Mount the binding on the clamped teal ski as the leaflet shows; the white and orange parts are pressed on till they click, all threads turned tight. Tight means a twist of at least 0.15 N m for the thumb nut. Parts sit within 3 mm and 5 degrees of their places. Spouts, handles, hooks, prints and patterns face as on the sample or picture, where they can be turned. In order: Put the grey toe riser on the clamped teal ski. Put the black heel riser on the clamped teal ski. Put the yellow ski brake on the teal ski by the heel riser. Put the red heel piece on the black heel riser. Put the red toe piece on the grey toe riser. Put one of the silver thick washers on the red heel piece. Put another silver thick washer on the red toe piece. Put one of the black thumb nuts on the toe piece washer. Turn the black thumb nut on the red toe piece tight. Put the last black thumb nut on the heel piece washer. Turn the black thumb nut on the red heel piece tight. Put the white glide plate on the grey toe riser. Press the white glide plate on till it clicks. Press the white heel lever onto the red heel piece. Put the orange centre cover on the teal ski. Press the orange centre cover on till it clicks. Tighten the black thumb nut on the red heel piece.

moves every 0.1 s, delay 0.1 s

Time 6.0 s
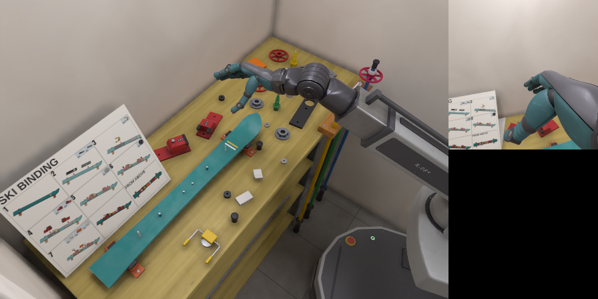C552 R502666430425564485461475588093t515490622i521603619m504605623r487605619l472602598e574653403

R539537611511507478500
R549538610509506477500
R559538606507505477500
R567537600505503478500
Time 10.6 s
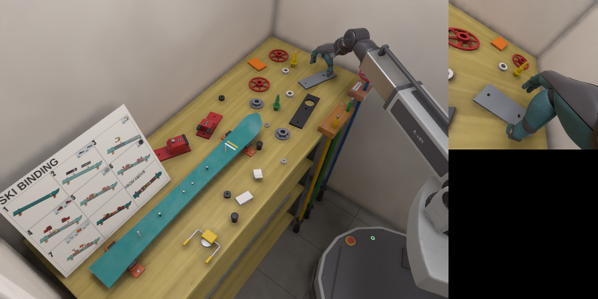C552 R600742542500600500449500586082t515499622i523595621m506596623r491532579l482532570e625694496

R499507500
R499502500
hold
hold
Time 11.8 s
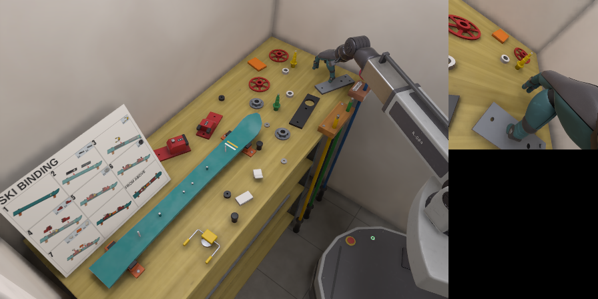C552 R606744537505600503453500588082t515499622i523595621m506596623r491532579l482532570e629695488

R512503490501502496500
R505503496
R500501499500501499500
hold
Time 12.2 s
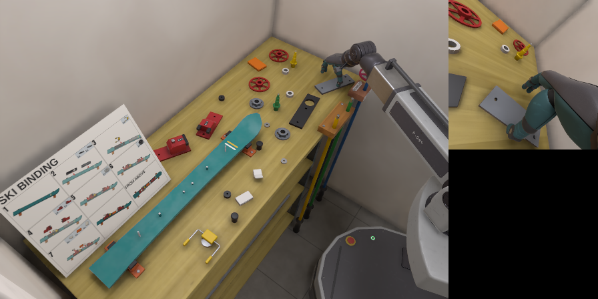C552 R611745534509599505455500589082t515499622i523595621m506596623r491532579l482532570e630696484

R499500500500500500500
hold
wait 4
R501503499500500499500t500503500i500486502m501497500
R503506497501500499500t500505500i500485502m501495500
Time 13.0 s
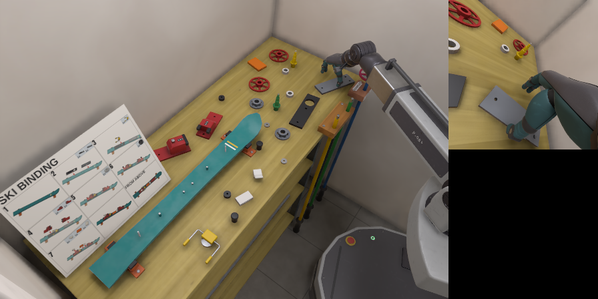C552 R611745534509599505456500590082t515499622i523595621m506596623r491532579l482532570e630696484

R505509495501500498500m500495500
R505513495501501498500t500504500i500494500m500495500
R503514497t500504500i500496500m500495500
R501511499500500499500i500496500m500495500
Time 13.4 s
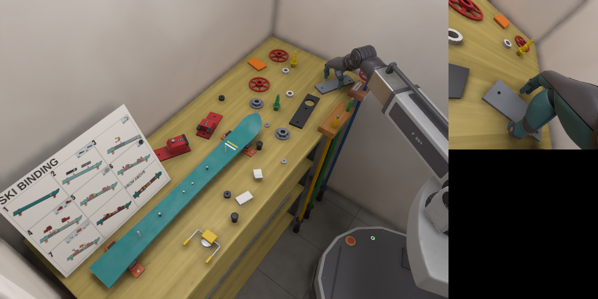C552 R613749532512599506456500590067t515504622i523580623m506591623r491532579l482532570e631699482

R500507500t500504500i501500500m500495500
R499504500t500505500m500495500
R499504500m500495500
Rt500506500m500495500
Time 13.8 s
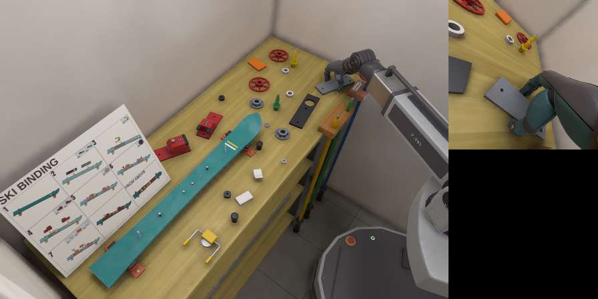C552 R614751532512599506456500590059t515508622i524579623m506584623r491532579l482532570e631701482

Rt500506500m500495500
Rt500507500m500495500
Rm500495500
Rt500507500m500498500
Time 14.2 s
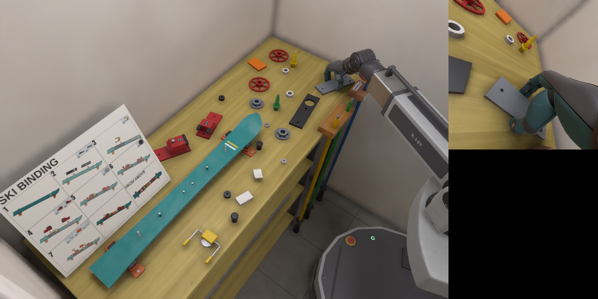C552 R614751532512599505456501590053t515510622i524579623m506578623r491532579l482532570e631701482

Rt500505499i500498500
Rt501511499i500495500m500495499r500499496l501499498
Rt501516497i499492499m500492498l501499496
Rt501517497i499491499m500491497r500499496l502499496
R499504500t502517497m500490497r500499496l502499496
Rr500499496l502500496
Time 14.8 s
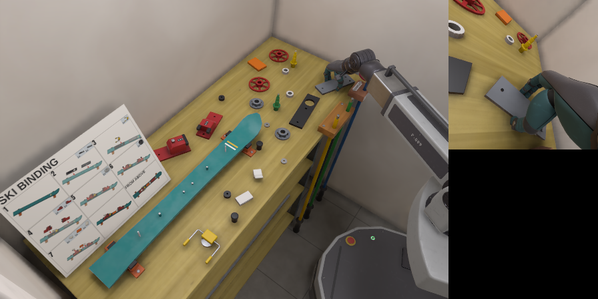C552 R614751532512599505456500590050t514513622i523578623m507578623r491531575l483531566e631701482

Rr500499496l501499496
R499502500m499490498r500499496l501499496
R499499500r500499496l500499496
R499495500r500499496
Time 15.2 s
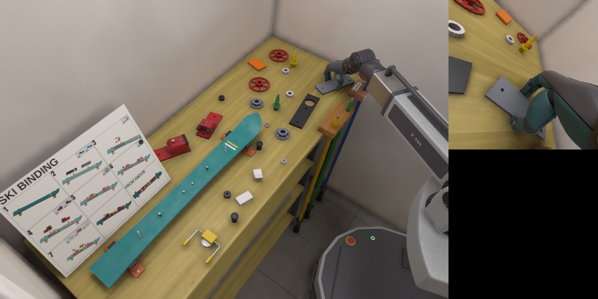C552 R614751532512599505456501590049t515513622i523578623m506578623r491529571l484530561e631701482

R499491500501500500500t501516497r500499496
R500491500r500500496l500501499
R499494500
R499497500t500516497r500500496l500501499
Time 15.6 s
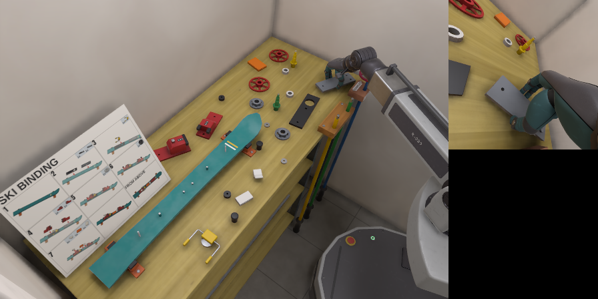C552 R614748532512599506456500590049t516513622i523578623m506578623r492529567l483531557e631699481

hold
hold
R498494501500501500500
R497488501500503500500
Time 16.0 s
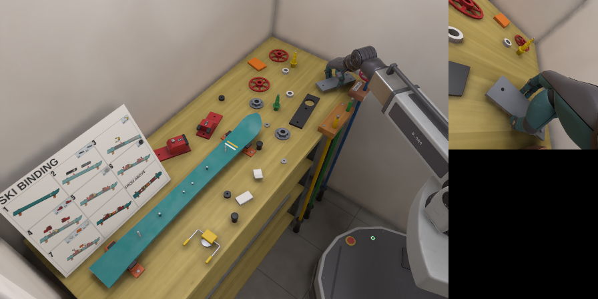C552 R614748532512599506456500590049t515513622i523578623m506578623r492528565l483531556e631698481

R494483501500506500500
R491479501500510500500
R487480502500514499500
R485484503500517499500
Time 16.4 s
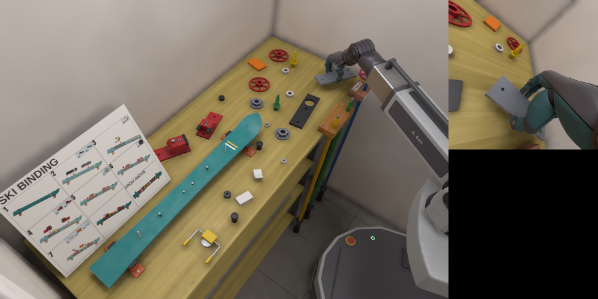C552 R611740532513599505467500595049t515513622i523578623m506578623r492528565l483531556e627693481

R484490504500518500500t499516497i500491500m500490498r500501498
R484497503500518500500
R484501503500518500500
R484503503500519500500
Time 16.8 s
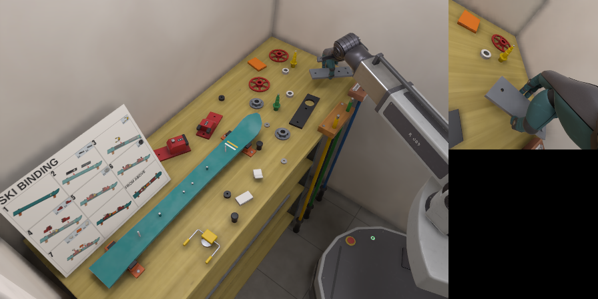C552 R604736534513599500497500600049t514514622i524578623m506578623r492529564l483531556e613689483

R484506504500519499500
R483507503500519499500
R484508503500518500500
R485510503500518500500
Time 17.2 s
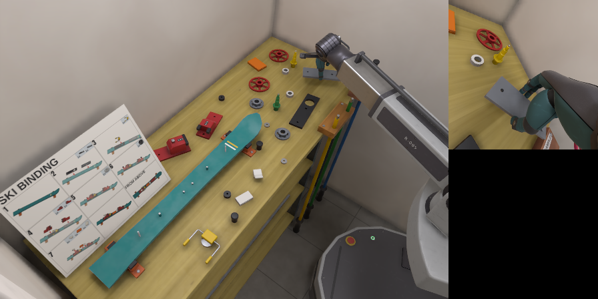C552 R598739535514599497523500597049t514514622i524578623m506578623r492529564l483531556e603690486

R484512503500519500500
R484514504500518500500
R486514503500516500500
R488514502500514500500
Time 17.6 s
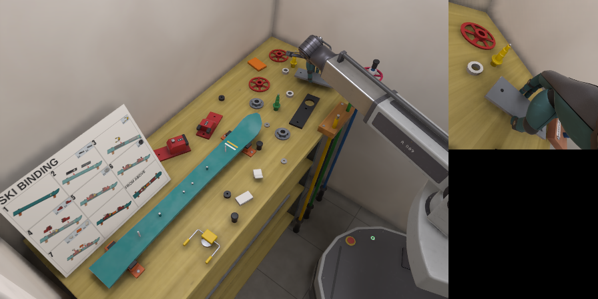C552 R591745536512599493551500586049t514514622i524578623m506578623r492529564l483531556e588696493

R492511502500510500500
R495507502500506499500t502516497
R497504500
hold
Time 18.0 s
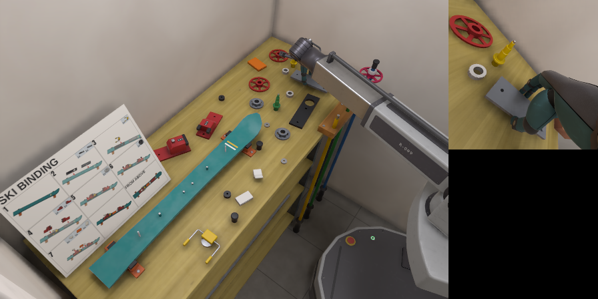C552 R589749537512599492560499580049t514513622i524578623m506578623r492529564l483531556e584699495

hold
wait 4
R499501500
R499503500
R500504500
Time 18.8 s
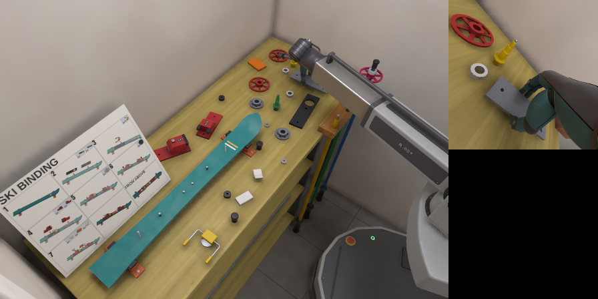C552 R589749537512599492559499580049t515513622i524578623m506578623r492529564l483531556e583699495

R500505500
R499505500
R499505500
R499504500
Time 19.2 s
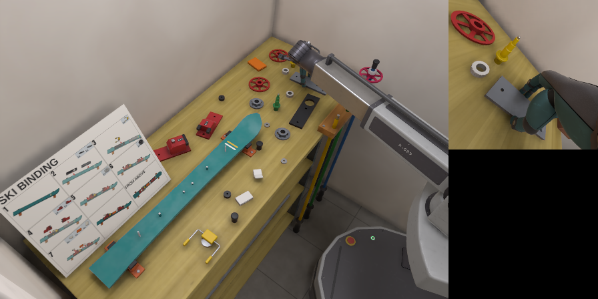C552 R589751537512599492559499580049t515514622i524578623m506578623r492529564l483531556e583701495

R500500500
hold
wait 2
R499500500
hold
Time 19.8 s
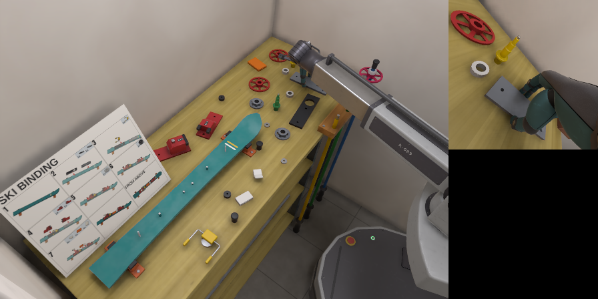C552 R589751537512599492559500580049t515514622i524578623m506578623r492529564l483531556e583701495

Rt501508499i500496500m500495499r500500499
R499501500t501500500i500499500m500499500r500500501
Rt500499500i500501500m500501500r499500500
R499500500r500500499
Rt500499500i500501500m500501500r500500499
R499499500t500498500i500501500
R500498500t500494500i500505500m500505500r500500501
R500496500t500492499i500509499m500508499r500500503l500500502
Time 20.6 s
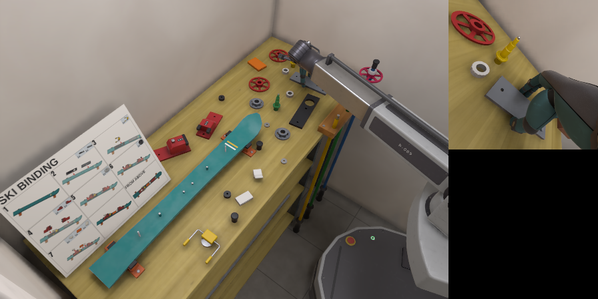C552 R589751537512599492559500580054t515511622i524580623m506581623r492529565l483531557e583701495

R500493500500498501500t500491500i500511499m500510500r500499506l500500509
R499489499500495501500t500491500i500510499m500510500r499502509l500500506
R500488499500490500500i500507499m500508500r499502507l500501509
R500488499500485500500t500498500r499502505
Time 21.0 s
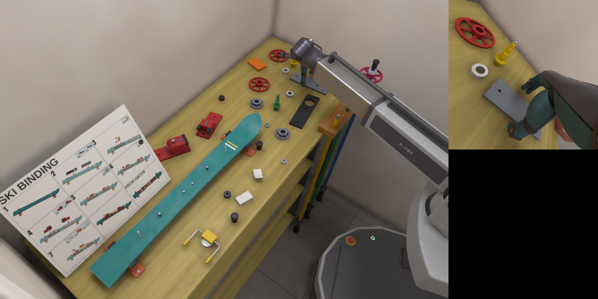C552 R589748537511599493555500584078t515500622i524593622m506592623r492529573l483531563e584698495

R500490499500481501500r500501503l500501503
R500493499501479501500r500501502l500501502
R501495499501478501500l500501502
R500496499500477501500l500501502
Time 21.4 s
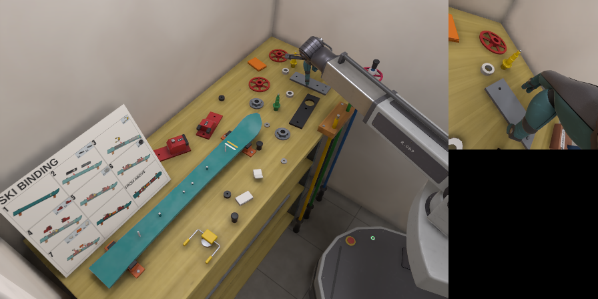C552 R589744536512599496529500596081t515499622i524595622m506596623r491531577l482532568e591695490

R500497499500477501500l500500502
R500497499500477501500
R501497499500478502500
R500497499500478502500l500500501
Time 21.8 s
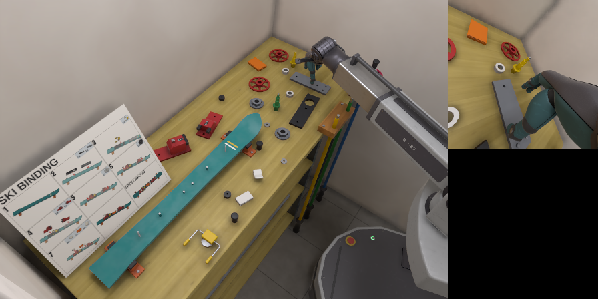C552 R589742536511599500494500600081t515499622i524595622m506596623r491532578l482532570e600694487

R500497499500477501500
R500498499500477501500
R501498499500477501500
R501498500499477501500
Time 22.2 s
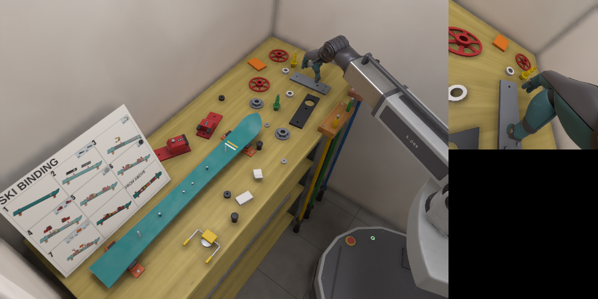C552 R589741536509600504461500592081t515499622i524595622m506596623r491532578l482532570e609693487

R500499500499477501500
R500499499499477501500
R501499499499477501500
R500498499499477501500
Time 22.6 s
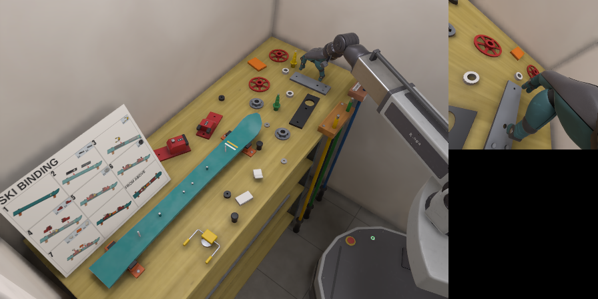C552 R590740536506600505432500573081t515499622i524595622m506596623r491532578l482532570e617692491

R500499500499477501500
R500499500499477501500
R501499500499477501500
R500499499499477500500
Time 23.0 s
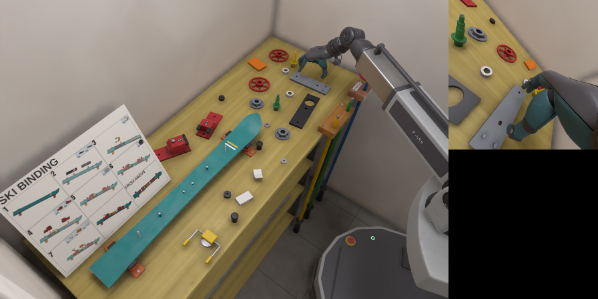C552 R590740535503600506411500545081t515499622i524595622m506596623r491532578l482532570e623691498

R500500500499477500500
R500500500499478500500
R500500500498478500500
R500500500499477500500
